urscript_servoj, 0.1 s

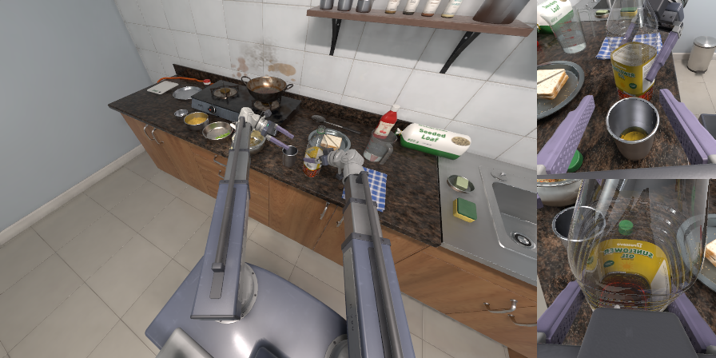R joints -18 90 80 40 -51 -53, 698 165 963, 44 67 -60, 83 -55 0, 80. L joints 30 131 159 65 -108 82, 688 298 1010, 16 -90 -40, -98 -18 0, 80. Torso joints 617. Camera 28 39 1563, 56 32 -77, 49 -87 0
servoj([-0.3140, 0.090, 0.080, 0.6922, -0.8955, -0.9237]) # right
rq_move(0) # right
servoj([0.5189, 0.131, 0.159, 1.1351, -1.8810, 1.4282]) # left
rq_move(0) # left
set_torso([0.617])

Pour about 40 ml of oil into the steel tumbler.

sync()
